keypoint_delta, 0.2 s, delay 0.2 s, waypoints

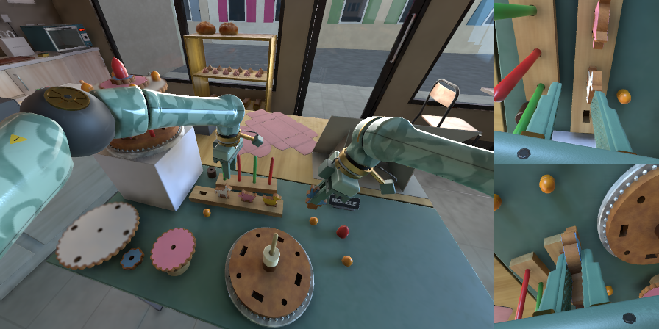R 184 377 298, -31 95 9, -29 -1 -96, 12. L -57 403 427, -3 100 1, -36 0 -93, 32. Base. Head 0 41. Camera 536, 0 66 75, 100 0 0

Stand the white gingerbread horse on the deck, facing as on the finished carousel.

R500500501499500495502500503 L488504521517499494501500498 B500501500
